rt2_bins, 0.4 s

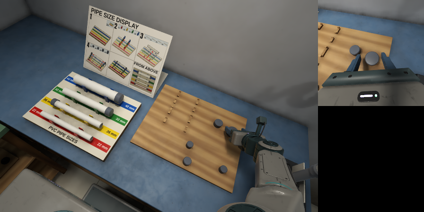R 663 -372 856, 66 25 -71, 35 -94 0, 61. Base. Camera 209 -158 1493, 53 17 -83, 43 -90 9

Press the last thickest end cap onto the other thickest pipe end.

0 132 128 111 128 128 128 113 128 128 128
